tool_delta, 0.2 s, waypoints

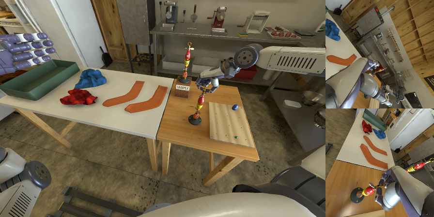R 200 365 459, 0 100 0, -77 0 64, 1, tips 18 34 105, 19 57 107, 7 43 71, -10 40 63, -21 39 57. L -293 88 283, 97 -7 23, 22 -20 -96, 96, tips 15 12 123, 21 -106 124, 4 -106 125, -13 -107 122, -28 -104 102. Camera 1387, 0 73 69, 100 0 0

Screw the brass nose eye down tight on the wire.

R500499499500500536499t501505498i501495498m500500497r500500497l501500498 L500501500500500500500
